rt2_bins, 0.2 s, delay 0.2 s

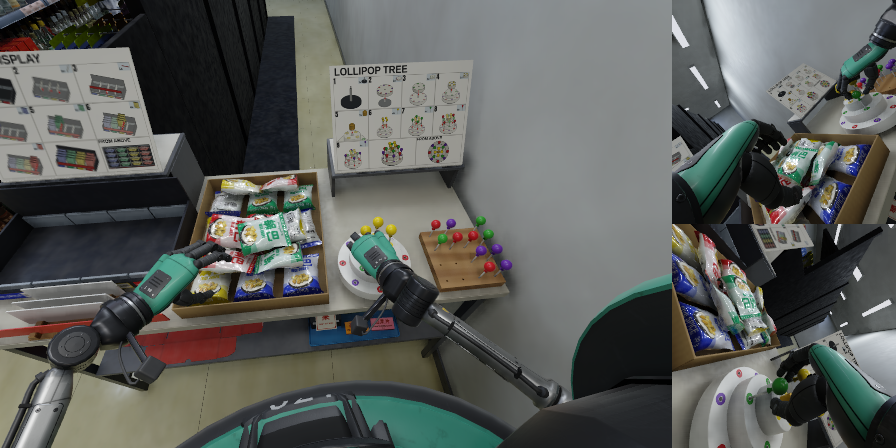R 409 -157 125, 50 -20 -84, 81 46 37, 31, tips 15 24 124, 24 69 125, 6 70 125, -10 40 59, -22 41 53. L 387 161 187, 43 -36 -82, -62 54 -57, 64, tips 15 -7 124, 21 -86 125, 4 -86 125, -12 -87 121, -27 -89 109. Base. Camera 77 -16 675, 62 -13 -77, -21 -98 0

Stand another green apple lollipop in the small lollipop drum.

0 129 127 150 128 128 128 163 128 128 128 128 128 128 128 128 128 128 128 129 128 128 128 128 128 128 128 128 128 87 128 128 128 128 128 128 128 128 128 128 128 128 128 128 128 128 128 128
